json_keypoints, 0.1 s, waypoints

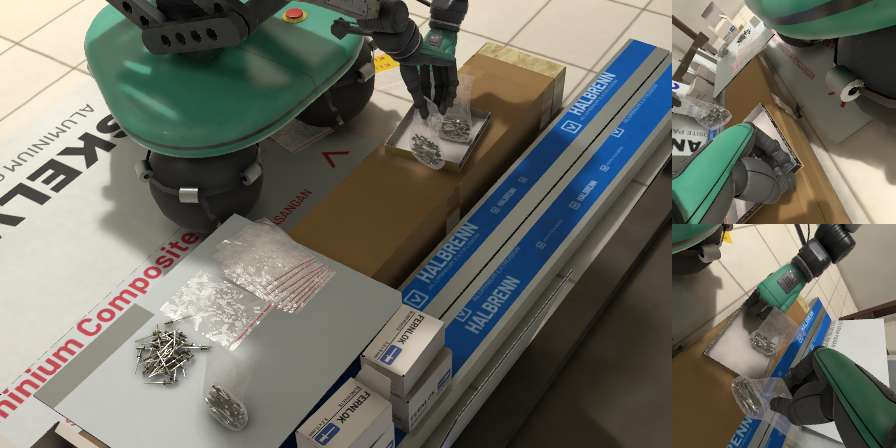R 444 36 249, 28 -16 -95, -2 99 -17, 0, tips 17 38 126, 22 53 127, 4 46 125, -13 47 122, -27 48 109. L 338 210 120, 8 6 -100, -3 100 6, 0, tips 16 -40 124, 21 -53 125, 4 -51 125, -13 -49 121, -28 -49 110. Camera 1145 -1104 1255, -46 56 -69, 81 58 -6
{"right": {"points": [410.2, 55.1, 362.6, 444.3, 26.1, 250.8, 444.0, 45.8, 247.3], "thumb": [17.2, 38.2, 125.6], "index": [22.1, 53.3, 126.5], "middle": [3.7, 46.1, 125.2], "ring": [-12.6, 47.0, 121.6], "little": [-27.1, 48.4, 109.5]}, "left": {"points": [328.7, 202.5, 239.7, 337.5, 219.6, 120.9, 338.0, 199.7, 119.7], "thumb": [15.5, -40.4, 124.2], "index": [21.2, -52.9, 125.0], "middle": [3.8, -51.1, 125.1], "ring": [-13.0, -49.1, 121.1], "little": [-27.6, -49.3, 109.6]}}

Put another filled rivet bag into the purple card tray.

{"right": {"points": [400.2, 89.3, 354.6, 434.6, 60.5, 242.8, 434.2, 80.9, 239.3], "thumb": [16.4, 56.9, 118.8], "index": [20.1, 41.3, 122.0], "middle": [4.3, 42.2, 123.1], "ring": [-12.5, 47.2, 121.7], "little": [-27.0, 48.4, 109.5]}, "left": {"points": [328.9, 202.1, 240.7, 337.6, 219.4, 121.9, 338.2, 199.4, 120.7], "thumb": [16.3, -53.9, 119.3], "index": [20.5, -45.3, 122.0], "middle": [3.9, -47.4, 122.7], "ring": [-12.9, -48.6, 120.9], "little": [-27.6, -50.2, 109.6]}}
